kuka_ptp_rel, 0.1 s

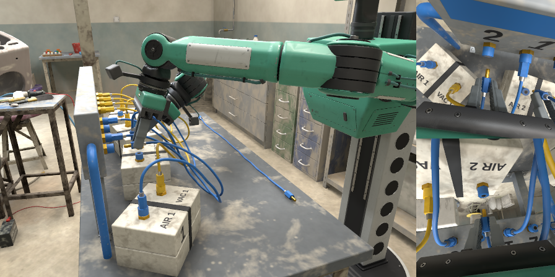R joints 97 15 -99 81 -135 58 74, 804 23 978, 80 15 -58, -17 98 1, 15. L joints 103 20 -97 60 -91 78 -140, 816 148 1004, 34 0 -94, -1 -100 0, 15. Torso joints 535. Base. Camera 892 829 1270, -32 -88 -36, -94 35 -1

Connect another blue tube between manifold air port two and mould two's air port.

R: PTP_REL {A1 -0.13, A2 0.01, A3 -0.03, A4 0.15, A5 -0.22, A6 0.05, A7 0.20}
R: GRIP(0.3)
L: PTP_REL {A1 -0.07, A2 -0.14, A3 0.03, A4 -0.44, A5 0.03, A6 -0.02, A7 -0.30}
L: GRIP(0.4)
